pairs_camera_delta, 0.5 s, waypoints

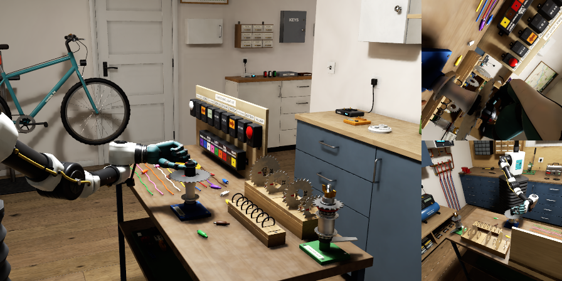R -70 77 1376, 79 23 -56, 60 -20 77, 24, tips 15 19 124, 15 73 126, 6 44 70, -10 41 63, -21 39 57. Base. Camera 581, 1 -97 -25

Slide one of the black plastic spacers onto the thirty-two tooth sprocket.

position x=+0 y=+19 z=+5 rotation rx=+0.4 ry=-0.1 rz=+0.3 grip=-15 thumb thumb_x=+0 thumb_y=+3 thumb_z=-1 index index_x=+1 index_y=-4 index_z=-1 middle middle_x=+0 middle_y=+0 middle_z=+1 ring ring_x=+0 ring_y=+0 ring_z=+0 little little_x=+0 little_y=+0 little_z=+1 | base forward=+0 left=+0 turn_left=+0.0
